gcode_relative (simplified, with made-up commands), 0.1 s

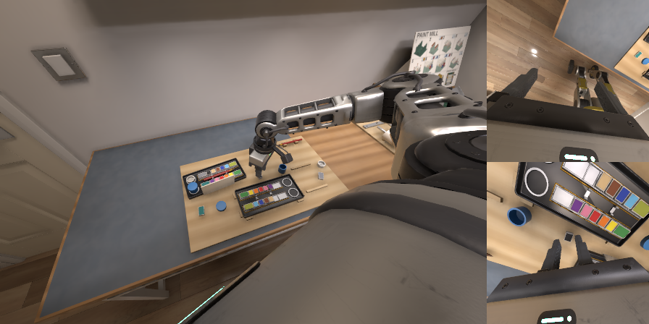R 367 -302 51, 0 0 -100, -43 90 0, 28. L 300 300 321, 0 0 -100, 0 -100 0, 110. Base. Head -34 50. Camera 104 -43 534, 53 -36 -77, -56 -83 0

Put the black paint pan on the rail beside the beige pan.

T1 G91 G1 X0.4 Y-0.5 Z0.0 A0.0 B0.0 C4.2 S27.8
